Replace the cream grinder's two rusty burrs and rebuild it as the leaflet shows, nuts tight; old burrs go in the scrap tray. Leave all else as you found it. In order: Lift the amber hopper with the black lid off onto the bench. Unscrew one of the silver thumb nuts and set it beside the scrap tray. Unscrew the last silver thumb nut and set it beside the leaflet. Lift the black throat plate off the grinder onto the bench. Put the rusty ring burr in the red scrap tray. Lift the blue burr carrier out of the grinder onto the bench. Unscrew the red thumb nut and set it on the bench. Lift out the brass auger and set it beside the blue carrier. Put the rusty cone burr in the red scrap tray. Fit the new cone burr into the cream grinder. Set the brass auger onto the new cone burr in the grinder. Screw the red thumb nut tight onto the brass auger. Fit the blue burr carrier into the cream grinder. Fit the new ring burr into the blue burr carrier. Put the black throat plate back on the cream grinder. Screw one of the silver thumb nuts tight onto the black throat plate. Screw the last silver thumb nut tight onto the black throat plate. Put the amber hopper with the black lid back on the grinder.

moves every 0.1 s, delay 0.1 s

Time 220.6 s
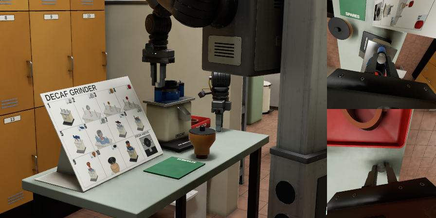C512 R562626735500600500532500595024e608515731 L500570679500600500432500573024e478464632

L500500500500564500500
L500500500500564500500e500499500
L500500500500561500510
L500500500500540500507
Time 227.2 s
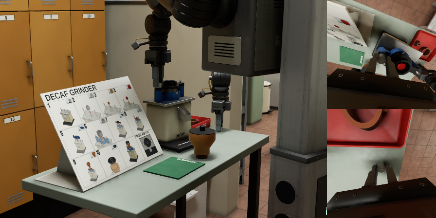C512 R562626735500600500532500595024e608515731 L499571679500600500548500588034e479463632

R500499500 L500498500
R500492500 L500491500
R499482499500499500500 L502482498500500500540
R494468495500492500500 L509474492500497500540
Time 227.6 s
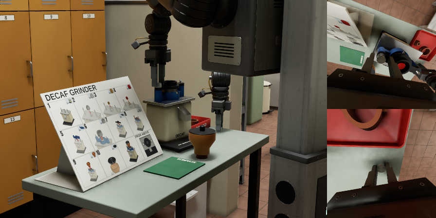C512 R562625735500600500532500595024e608514731 L499570679500600500548500588039e479462632

R488458491500484500500 L519472483500494500540
R482453487500477499500 L530482473500490500540
R478452485500472499500 L538497466500487500528
R475453484500469499500e479462496 L540512465500486500500
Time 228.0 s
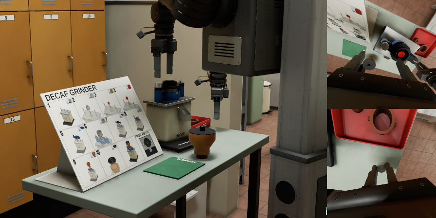C512 R557608731500600500508500600024e605500732 L508560671500600500539500592103e479455628

R474455483500468500500e479462494 L539523467500487500500
R474456482499466500500 L537532469499488499500
R473457481499465500500 L534537471499489499500
R471457481500463499500 L530542474500490500500
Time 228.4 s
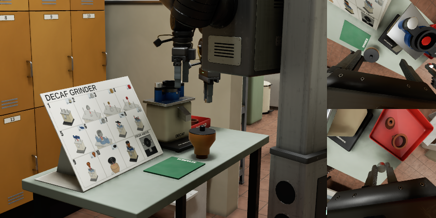C512 R546589724500600500462500593024e597485729 L523570658500600500522500598110e483463634

R471458480500463499500 L526546477500491500500
R469459479500461500500 L523549480500493500500e510555521
R469461479500461500500 L520548483500494500500e500567515
R468464479500460500500 L515541487500495500500e495565508
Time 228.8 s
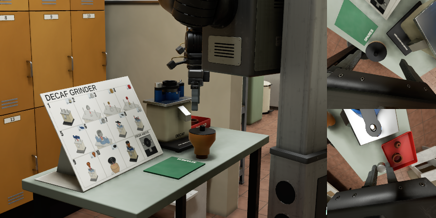C512 R535573716500600500421500561024e587472723 L534589649500600500510500599110e487484642

R469470480500461500500 L509530491500496500500e497548503
R473482482500466500500 L504515495e500525501
R479494485500473500500 L502505498e499510500
R487505491500483500500 Le500503500
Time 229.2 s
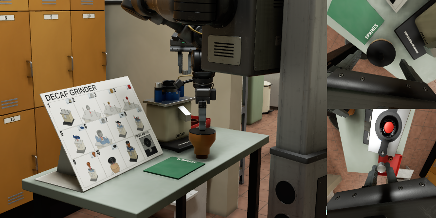C512 R523563709500600501401500515024e577465715 L537599646500600500506500600110e486497643

R494510497500492500500
R499509500
hold
hold
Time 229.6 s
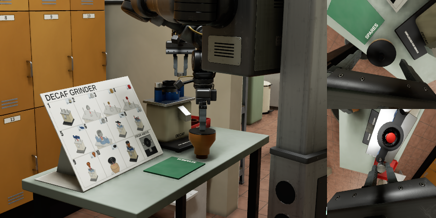C512 R520566707500600500400500504024e575467714 L537599646500600500506500600110e486497643

hold
R500500498
R500501497
R500501495
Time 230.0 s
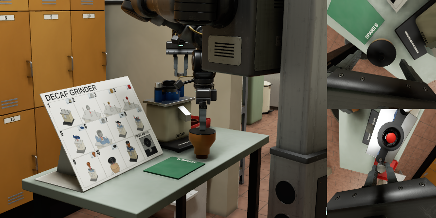C512 R521566707500600501400500504024e575467714 L537599646500600500506500600110e486497643

R500501494
R500501494
R500501494
R500500495
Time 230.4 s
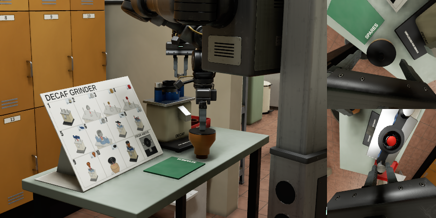C512 R520566705500600501400500504024e574467714 L537599646500600500506500600110e486497643

R500500497499500500500
R500501499
R500503500
R500505500
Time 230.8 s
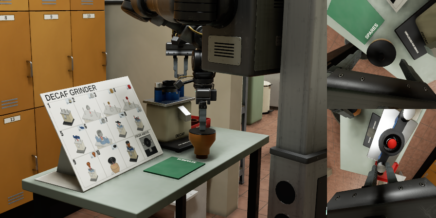C512 R520567704500600500400500504024e574468714 L537599646500600500506500600110e486497643

R500506500
R500506500
R500506500
R501505500
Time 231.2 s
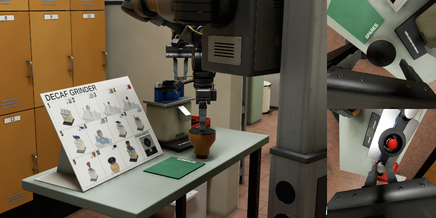C512 R520569704500600500400500504024e574469714 L537599646500600500506500600110e486497643

hold
hold
R500501500500525500500 L500505500
R500501500500550500500 L500510500
